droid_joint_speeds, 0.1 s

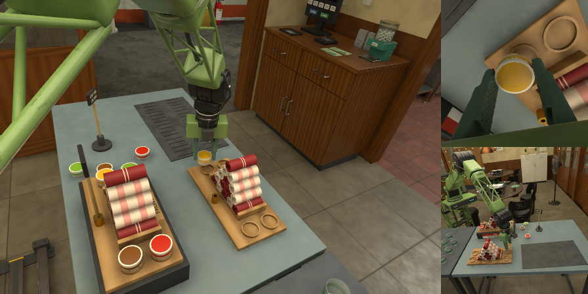R joints 5 61 77 0 42 -24, 1025 -86 60, 0 0 -100, 32 -95 0, 43. Torso joints 736. Base. Camera 385 -221 595, 79 11 -60, 21 -97 9

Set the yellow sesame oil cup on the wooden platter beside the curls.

[0.04, 0.04, 0.01, 0.00, -0.05, -0.04, 0.61, 0.000, 0.000, 0.000, 0.00]
